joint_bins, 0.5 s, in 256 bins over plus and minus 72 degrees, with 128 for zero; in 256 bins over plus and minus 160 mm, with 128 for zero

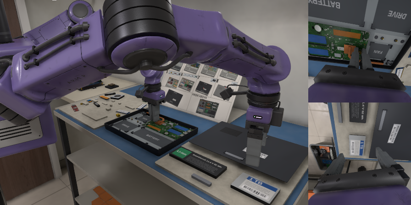R joints 130 50 30 80 97 83 -132, 555 -406 117, 0 0 -100, 87 50 0, 94. L joints 124 0 29 86 -20 -54 71, 530 81 32, 1 0 -100, -24 97 0, 11. Torso joints 698. Base. Camera 94 -742 445, 44 83 -35, 87 -48 -4

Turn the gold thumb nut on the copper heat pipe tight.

128 129 128 128 128 128 128 255 116 143 148 128 103 113 42 0 128 128 128 128
